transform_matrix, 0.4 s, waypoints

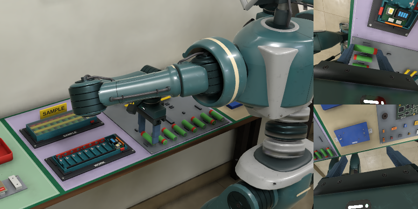R 313 -322 221, -1 -1 -100, -1 -100 1, 110. L 281 233 42, 0 0 -100, 100 0 0, 63. Base. Camera -739 1025 934, 67 -54 -52, -60 -80 5
right matrix: 1.000 -0.010 -0.007 0.313 -0.010 -1.000 -0.009 -0.322 -0.007 0.009 -1.000 0.221; gripper: 0.110
left matrix: 0.004 1.000 0.003 0.281 1.000 -0.004 -0.002 0.233 -0.002 0.003 -1.000 0.042; gripper: 0.063
base: 0.000 0.000 0.000

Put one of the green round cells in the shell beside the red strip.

left matrix: 0.003 1.000 0.002 0.311 1.000 -0.003 -0.003 0.380 -0.003 0.002 -1.000 0.067; gripper: 0.053
